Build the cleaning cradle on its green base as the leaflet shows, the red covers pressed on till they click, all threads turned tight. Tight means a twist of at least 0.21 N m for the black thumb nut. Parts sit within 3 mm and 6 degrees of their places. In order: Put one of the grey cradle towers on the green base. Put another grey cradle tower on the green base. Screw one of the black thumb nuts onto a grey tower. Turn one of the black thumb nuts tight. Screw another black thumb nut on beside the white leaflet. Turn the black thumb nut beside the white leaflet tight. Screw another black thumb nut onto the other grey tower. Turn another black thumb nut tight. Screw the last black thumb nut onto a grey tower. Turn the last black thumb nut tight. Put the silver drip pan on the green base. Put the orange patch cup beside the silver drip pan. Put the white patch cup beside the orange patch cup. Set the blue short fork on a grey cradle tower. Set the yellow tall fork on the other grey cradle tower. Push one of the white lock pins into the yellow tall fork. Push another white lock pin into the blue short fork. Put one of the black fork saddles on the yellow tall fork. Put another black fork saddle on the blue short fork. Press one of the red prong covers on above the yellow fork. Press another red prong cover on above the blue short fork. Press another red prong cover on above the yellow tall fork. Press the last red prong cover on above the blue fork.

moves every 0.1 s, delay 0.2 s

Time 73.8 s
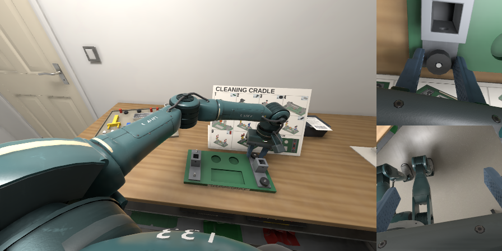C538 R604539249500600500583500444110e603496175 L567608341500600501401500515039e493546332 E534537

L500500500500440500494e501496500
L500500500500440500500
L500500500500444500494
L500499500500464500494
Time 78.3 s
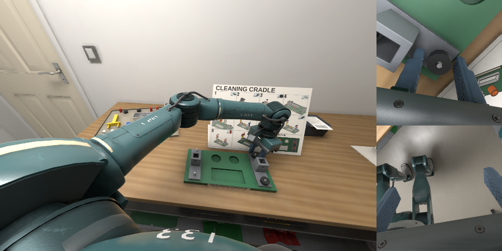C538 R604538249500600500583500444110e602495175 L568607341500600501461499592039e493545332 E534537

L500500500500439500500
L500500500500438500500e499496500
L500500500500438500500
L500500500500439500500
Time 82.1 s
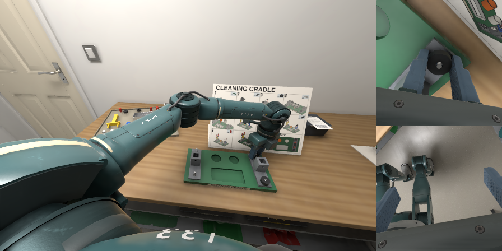C538 R604538249500600500583500444110e602495175 L568607341500600500594500535029e493545332 E534537

L500499500500517500500
L500499500500517500500
L500499500500517500500
L500499500500517500500
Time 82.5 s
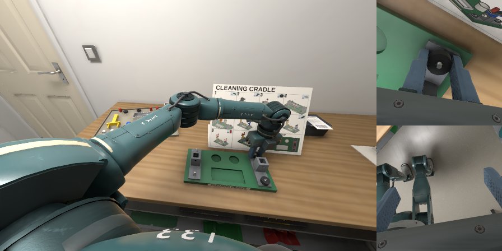C538 R604538249500600500583500444110e602495175 L568607341500600500599500511029e493545332 E534537

L500499500500517500500
L500499500500517500500
L500500500500513500500
L500500500500509500500
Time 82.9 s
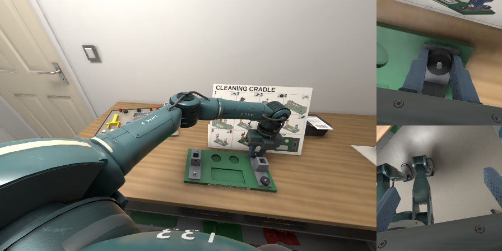C538 R604538249500600500583500444110e602495175 L567607341500600500599500487029e493545332 E534537

L500500500500506500500
L500500500500506500500
L500500500500506500500
L500500500500506500500
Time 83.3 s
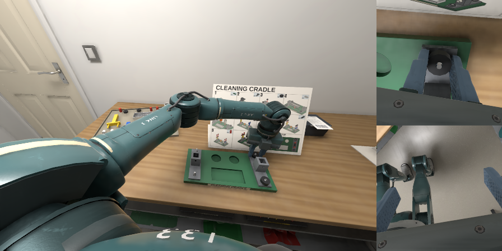C538 R604538249500600500583500444110e602495175 L568607341500600500596500472028e493545332 E534537

L500500500500510500500
L500500500500515500500
L500500499500517500500
L500500499500517500500
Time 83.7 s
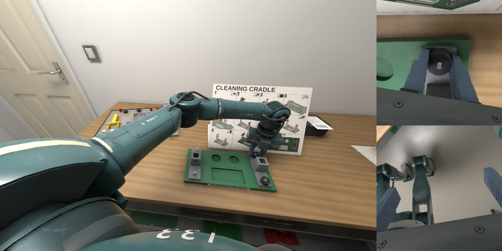C538 R604538249500600500583500444110e602495175 L568607341500600500593500462027e493545332 E534537

L500500500500497500500
L500500500500491500500
hold
hold
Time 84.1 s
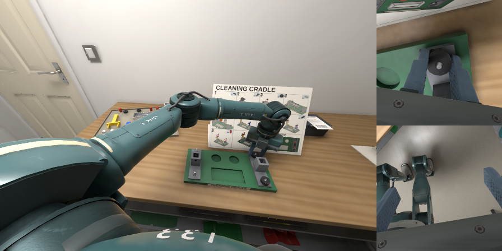C538 R604538249500600500583500444110e602495175 L568607341500600500586500449027e493545332 E534537

L500500500500499500490
L500500500500499500514
hold
hold
hold
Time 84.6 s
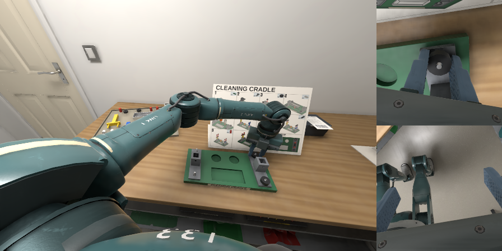C538 R604538249500600500583500444110e602495175 L568607341500600500588500453031e493545332 E534537

L500497500
L500484500
L500469500
L500462501
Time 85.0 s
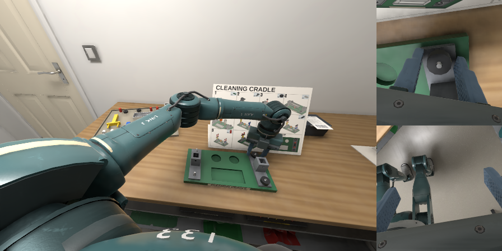C538 R604538249500600500583500444110e602495175 L568606341500600500589500454041e493545332 E534537

L500464501
L500476500
hold
hold
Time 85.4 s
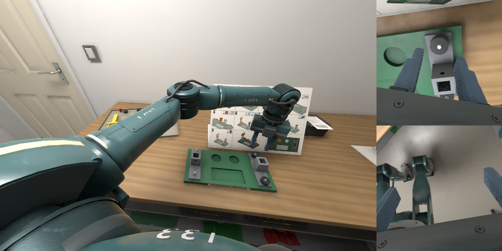C538 R604538249500600500583500444110e602495175 L568591341500600500589500454041e493538332 E534537

hold
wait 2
B498503496
B495508488
B491514479
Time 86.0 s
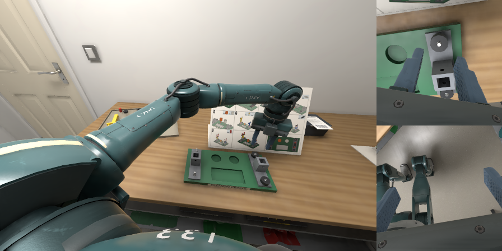C538 R604538249500600500583500444110e602495175 L568591341500600500589500454041e493537332 E534537

B488519471
B485524463
B483528456
B480533450
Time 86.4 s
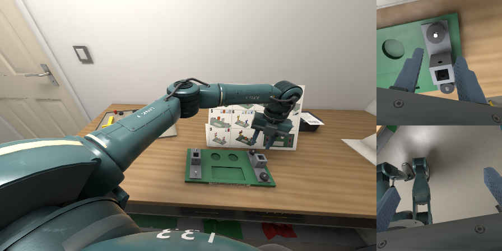C538 R604538249500600500583500444110e604495177 L567591341500600500589500454041e493537332 E534537

B479536446
B478538444
B477538442
B477538442
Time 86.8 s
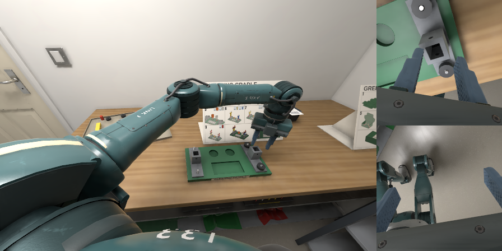C538 R604538249500600500583500444110e606495177 L568591341500600500589500454041e493537332 E534537

B477538442
B479536445
B480534448
B482531453
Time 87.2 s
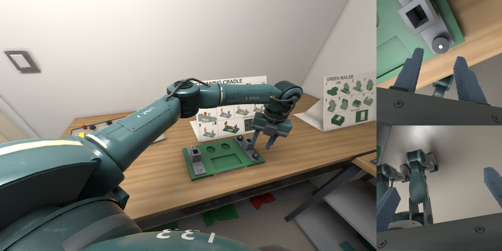C538 R604538249500600500583500444110e606495177 L568591341500600500589500454041e493537333 E534537

B484527460
B486522467
B489516474
B493510483
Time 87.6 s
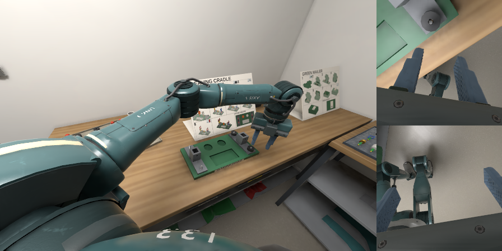C538 R604538249500600500583500444110e604495176 L568591341500600500589500454041e493537332 E534537

B497505492
hold
hold
hold
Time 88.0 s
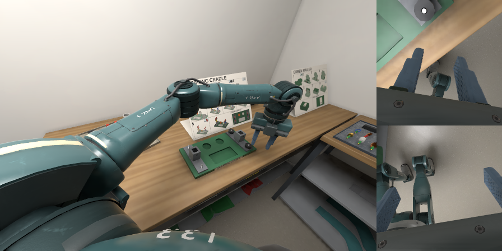C538 R604538249500600500583500444110e602495175 L568591341500600500589500454041e493537332 E534537

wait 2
E504500
E522500
E546500
E563500
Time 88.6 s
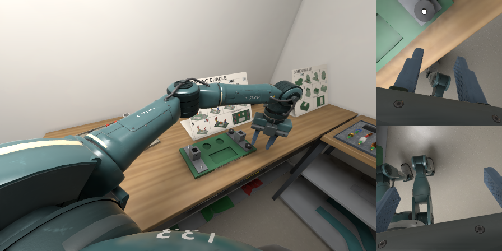C538 R604538249500600500583500444110e602495175 L568591341500600500588500453041e493537332 E534537

E559500
hold
hold
hold
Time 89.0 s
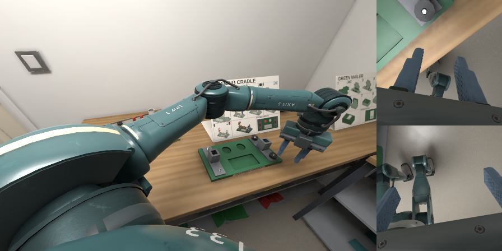C538 R605538226500600500569500428110e588495154 L589591323500600500577500436041e514537331 E546537

hold
hold
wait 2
L485499508500498500503
L468499517500495500500
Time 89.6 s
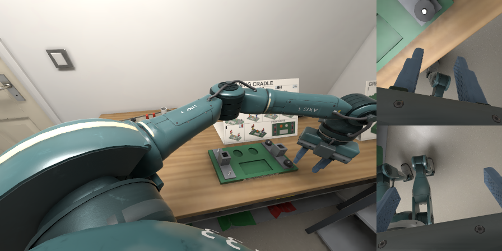C538 R605538219500600500564500423110e583495148 L595591317500600500572500431041e521537329 E549537

L453499525500492500500
L445501529500490500500
L441503531500489500500
L439504532500488501500
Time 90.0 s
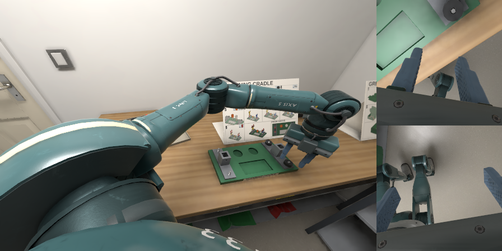C538 R605538219499600500564500423110e583495148 L583590323501600500577500436044e510536339 E549537

L440504531499487501500
L440504531499487501500
L440504531500487501500
L440504532500486501500
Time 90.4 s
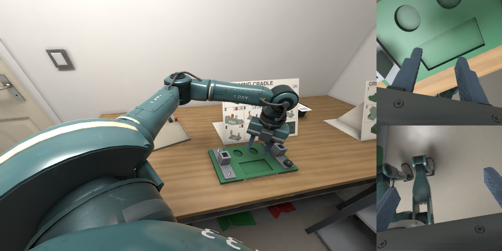C538 R605538219499600500564500423110e583495148 L559592336501600500587500450044e485537352 E549537

L441504531500485501500
L441504531500485501500e441501496
L441504531500485501500e441499491
L441503531500485500500
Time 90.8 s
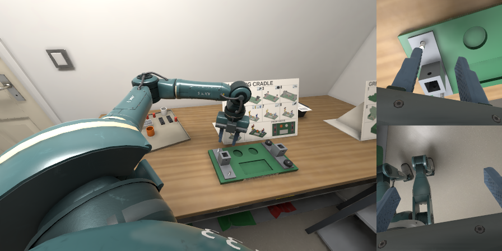C538 R605538219499600500564500423110e583495148 L534593349500600500595500469044e458539356 E549537

L442503531500485500500
L441504532500485501500
L441504532500485501500
L441504531500485501500
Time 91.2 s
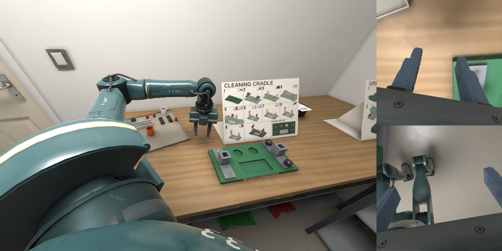C538 R605537219499600500564500423110e583495148 L509595363501600500599499490044e434539350 E549537

L441504531500485500500
L441504532500484500500
L442504531500485501500
L442504531500485501500
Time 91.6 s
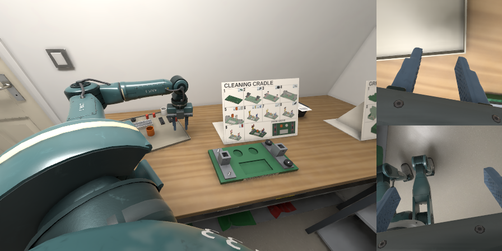C538 R605537219499600500564500423110e583495148 L484596376500600500599500512044e417541341 E549537

L442504531501486500500
L441503531501486500500
L441503531500487501500
Re501500500 L441504531500487501500e498503498
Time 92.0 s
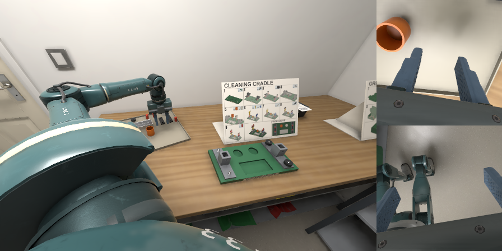C538 R605537219499600500564500423110e583495148 L459598389500600500594500534044e408541334 E549537

L441505531501488501500
L442506531501489500500
L445508530500490500500
L451510527500491501500
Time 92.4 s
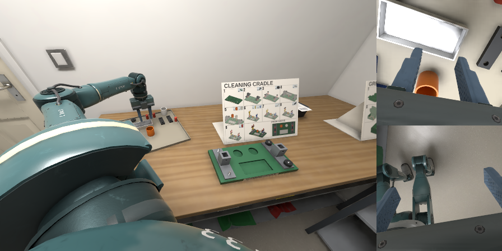C538 R605538219500600500564500423110e583495148 L434600402500600500586500551044e407542332 E549537

L462513521500493501500
L476514514501496501500
L488509508501498501500
hold
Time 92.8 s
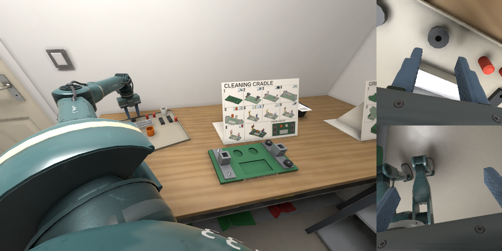C538 R605538219500600500564500423110e583495148 L413604413501600499578500562044e414541339 E549537

hold
L501500500
L501501500
L502506500
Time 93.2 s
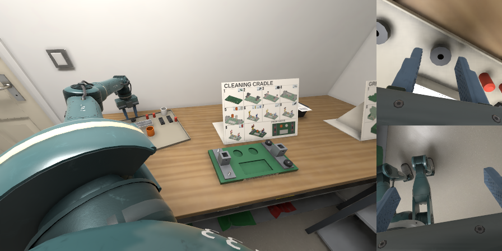C538 R605538219500600500564500423110e583495148 L410606415500600500577500563044e417542341 E549537

L502512500
L502513500
L501511500
L501508500
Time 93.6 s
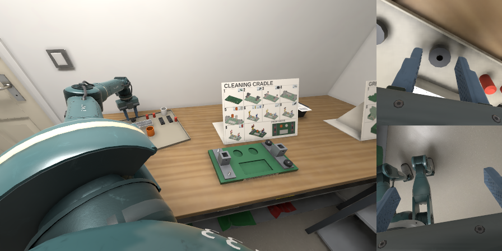C538 R605538219500600500564500423110e583495148 L410609415500600500577500563044e417542341 E549537

L501505500500501500494
hold
L500501500
L499500500500500500494
